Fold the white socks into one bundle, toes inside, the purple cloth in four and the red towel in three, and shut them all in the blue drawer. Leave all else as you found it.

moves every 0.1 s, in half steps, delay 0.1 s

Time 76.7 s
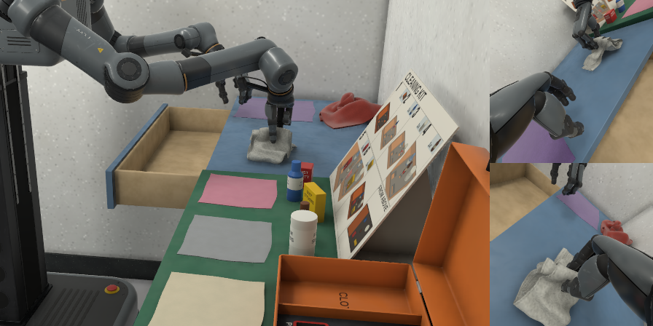C521 R526624616500600497524503597007t515523623i524548624m506547625r486542557e439579568 L500619681515598491418517555045t517484624i526422624m506422624r487459567e396592741

R488452496504528499500i499483491
R480454497506532498500
R471464497506534498500
R465478497504536499500
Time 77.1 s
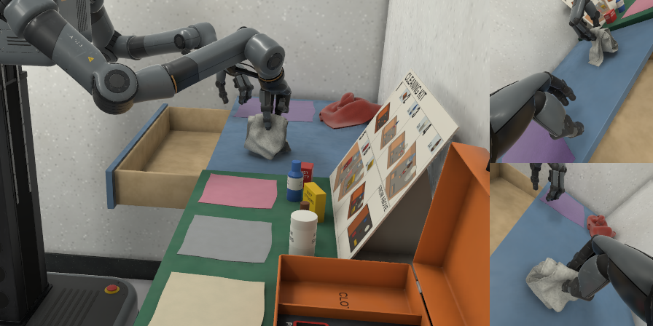C521 R522614616501600501546499589007t514524623i524549624m506548625r486542557e432586562 L500619681515598490418517555045t517484624i526422624m506422624r487459567e396592741

R460488499504536499500
R457492498504536499500
R457492498504536499500
R458492500503534497500
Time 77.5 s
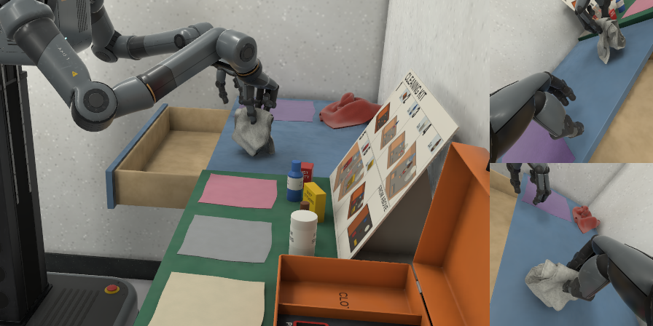C521 R512612615503600503569496572007t512524623i524548624m506549625r486542557e421595559 L500619681515598490418517555045t517484624i526422624m506422624r487459567e396592741

R458492500503534497500
R456492501503536497500
R456492501503536497500
R457492498502536495500
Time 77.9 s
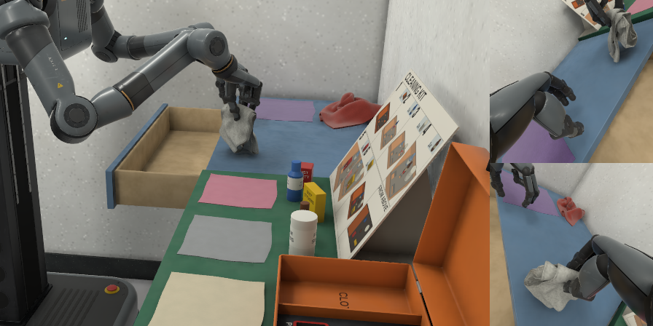C521 R503610615507600505586491551007t511524623i524548624m506549625r486542557e409602559 L500619681515598490418517555045t517484624i526422624m506422624r487459567e396592741

R457492498501536496500
R456492501501536497500
R456494503501534496500
R454502501502534493500
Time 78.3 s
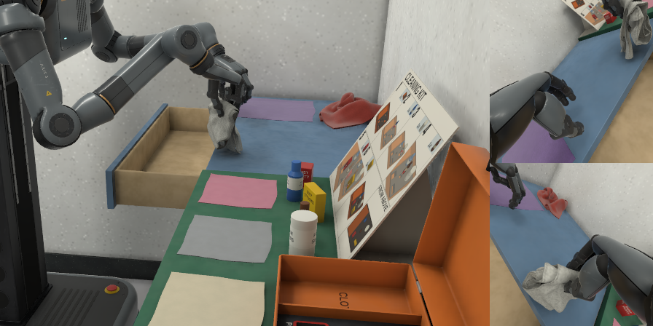C521 R493608615513599503596487526007t510525623i524548624m506549626r486542557e399607563 L500619681515598491418517555045t517484624i526422624m506422624r487459567e396592741

R452508502502532489500
R448518503500530483500
R446526504499528479500i499483492
R446534504500526477500
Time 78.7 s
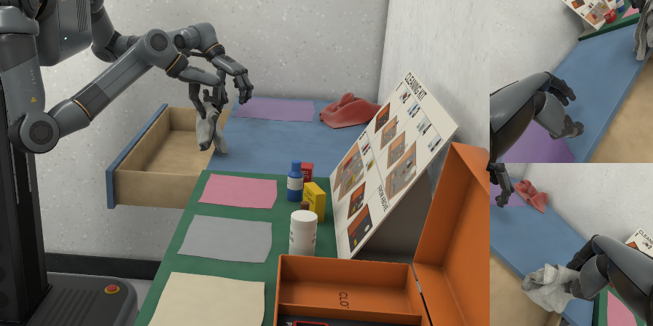C521 R482611616525597501597475503007t509525623i523547624m506549626r486542557e383610565 L500619681515598491418517555045t517484624i526422624m506422624r487459567e396592741

R451542505500522475500t511537487
R460558506498516471500
R470572504496512470500e432486475
R476584504496506472500e451484470
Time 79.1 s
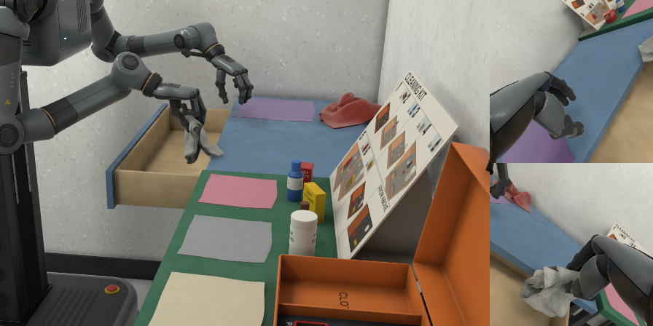C521 R474623617545589495589455490006t508525623i523546623m506550626r486542557e365609562 L499619681515598490418517555045t517484624i526422624m506422624r487459567e396592741

R480590503498500475500e467488473
R472586504499498485500m500481488e476490479
R463578504
R459564504501500508500
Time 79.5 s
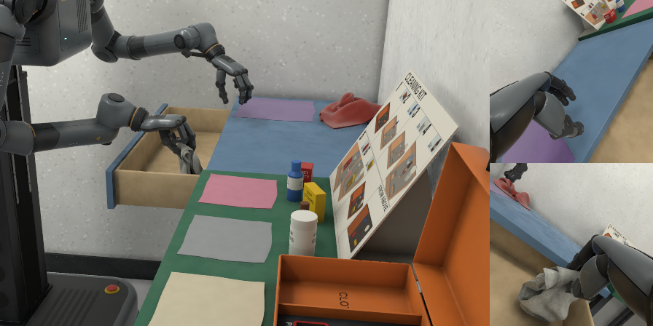C521 R468641618555583494583444491006t508525623i523546623m506550626r486542557e359607558 L500619681515598491418517555045t517484624i526422624m506422624r487459567e396592741

R456556503503500520500
R461548503504500530500
R465544504504500535500
R473538503503500533500
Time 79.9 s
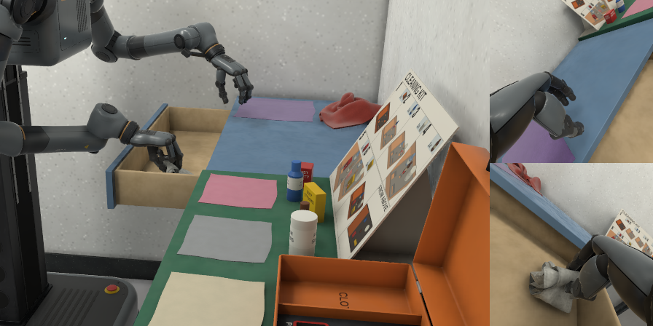C521 R459652619538593496592462490006t508525623i523546623m506550626r486542557e354606560 L499619681515598491418517555045t517484624i526422624m506422624r487459567e396592741

R480534503503500533500
R486524503502500525500
R492514501501500515500
R496506501501500508500
